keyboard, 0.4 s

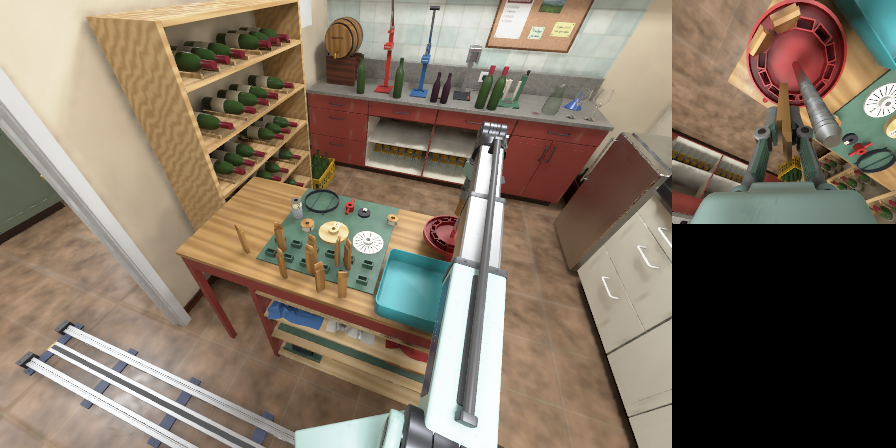R 470 594 778, 0 100 0, -93 0 -37, 13. Base. Camera 828, 0 69 73, 100 0 0

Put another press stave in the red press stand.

> d37 f36 s23 e8 x13
